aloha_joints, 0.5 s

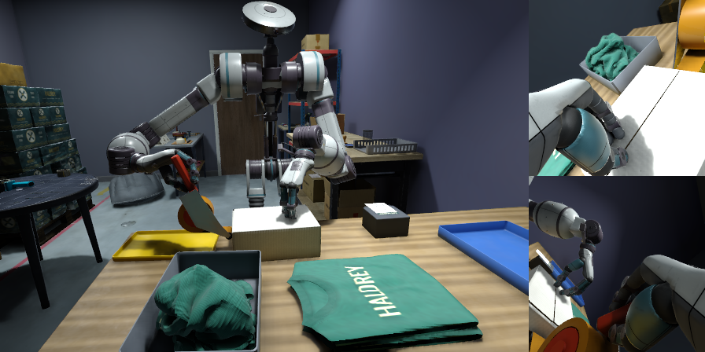R joints 15 58 -12 96 143 -54 -109, 603 -330 230, 51 60 -62, 0 72 70, 17, tips 17 41 152, 30 76 154, 6 81 156. L joints 29 13 -31 111 18 -83 10, 617 -14 125, 1 -2 -100, -89 46 -2, 14, tips 21 -40 153, 30 -75 154, 6 -75 155. Torso joints 562. Base. Camera 1473 -172 473, -96 8 -26, 9 100 -3
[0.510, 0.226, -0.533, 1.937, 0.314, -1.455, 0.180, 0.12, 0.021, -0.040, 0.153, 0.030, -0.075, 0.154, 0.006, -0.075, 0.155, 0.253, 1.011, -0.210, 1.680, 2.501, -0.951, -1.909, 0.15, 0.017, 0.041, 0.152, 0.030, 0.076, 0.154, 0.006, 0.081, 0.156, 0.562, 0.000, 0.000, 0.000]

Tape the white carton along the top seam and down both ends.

[0.501, 0.229, -0.535, 1.933, 0.310, -1.439, 0.176, 0.15, 0.021, -0.038, 0.154, 0.030, -0.076, 0.155, 0.006, -0.075, 0.155, 0.251, 1.024, -0.203, 1.718, 2.501, -0.934, -1.878, 0.02, 0.028, 0.069, 0.142, 0.030, 0.062, 0.149, 0.006, 0.065, 0.148, 0.561, 0.000, 0.000, 0.001]
